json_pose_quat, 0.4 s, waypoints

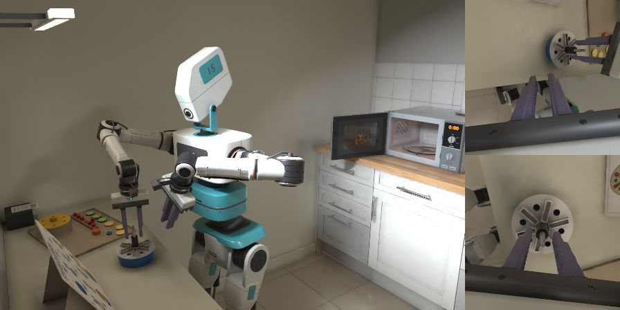R 412 -31 108, 1 0 -100, 91 -42 0, 40. L 391 182 223, 1 -50 -86, 1 -86 50, 22. Base. Camera 1006 1203 778, -64 -72 -27, -74 67 -3
{"right": {"position": [0.412, -0.031, 0.108], "rotation": [0.000, 0.842, 0.540, 0.004], "gripper": 0.040}, "left": {"position": [0.391, 0.182, 0.223], "rotation": [0.261, 0.965, 0.005, 0.004], "gripper": 0.022}, "base": [0.000, 0.000, 0.000]}

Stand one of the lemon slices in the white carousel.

{"right": {"position": [0.397, -0.097, 0.109], "rotation": [-0.001, 0.842, 0.539, 0.003], "gripper": 0.052}, "left": {"position": [0.390, 0.182, 0.223], "rotation": [0.258, 0.966, 0.005, 0.004]}}
